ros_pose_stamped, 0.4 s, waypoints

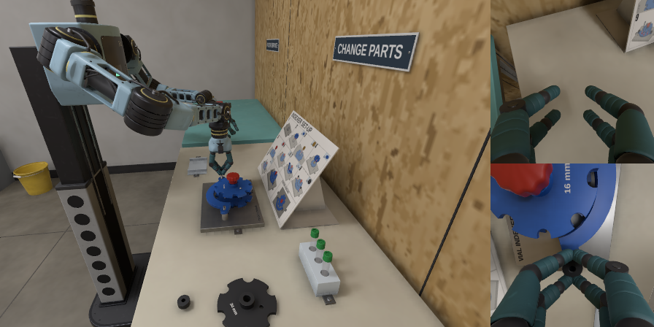R 449 -122 940, -1 -2 -100, -100 0 1, 0, tips 19 -5 130, 19 6 130, -19 6 130, -19 -6 130. L 522 249 960, 60 -26 -76, -39 -92 0, 31, tips 19 24 131, 19 -23 131, -19 -24 131, -19 23 131. Base. Camera 436 -978 1378, 11 89 -44, 99 -13 -1
right_pose: {position: {x: 0.4490, y: -0.1218, z: 0.9399}, orientation: {x: 0.706, y: -0.708, z: 0.004, w: 0.007}}
right_gripper: {position: 0.0000}
right_thumb: {thumb_x: 0.0190, thumb_y: -0.0048, thumb_z: 0.1303}
right_index: {index_x: 0.0186, index_y: 0.0064, index_z: 0.1301}
right_middle: {middle_x: -0.0186, middle_y: 0.0057, middle_z: 0.1304}
right_ring: {ring_x: -0.0186, ring_y: -0.0056, ring_z: 0.1303}
left_pose: {position: {x: 0.5221, y: 0.2493, z: 0.9601}, orientation: {x: 0.920, y: -0.187, z: 0.338, w: 0.070}}
left_gripper: {position: 0.0307}
left_thumb: {thumb_x: 0.0186, thumb_y: 0.0237, thumb_z: 0.1311}
left_index: {index_x: 0.0186, index_y: -0.0232, index_z: 0.1310}
left_middle: {middle_x: -0.0186, middle_y: -0.0238, middle_z: 0.1311}
left_ring: {ring_x: -0.0186, ring_y: 0.0234, ring_z: 0.1312}
base: {forward: 0.0000, left: 0.0000, turn_left: 0.000}

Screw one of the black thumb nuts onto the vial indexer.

right_pose: {position: {x: 0.4487, y: -0.1214, z: 0.9252}, orientation: {x: 0.705, y: -0.710, z: 0.002, w: 0.010}}
right_thumb: {thumb_x: 0.0188, thumb_y: 0.0027, thumb_z: 0.1266}
right_index: {index_x: 0.0186, index_y: -0.0052, index_z: 0.1242}
right_middle: {middle_x: -0.0186, middle_y: -0.0073, middle_z: 0.1240}
right_ring: {ring_x: -0.0186, ring_y: 0.0075, ring_z: 0.1240}
left_gripper: {position: 0.0308}
left_thumb: {thumb_x: 0.0187, thumb_y: 0.0232, thumb_z: 0.1306}
left_index: {index_x: 0.0186, index_y: -0.0232, index_z: 0.1315}
left_middle: {middle_x: -0.0186, middle_y: -0.0234, middle_z: 0.1309}
left_ring: {ring_x: -0.0186, ring_y: 0.0235, ring_z: 0.1313}
base: {forward: 0.0001, left: -0.0002, turn_left: 0.000}
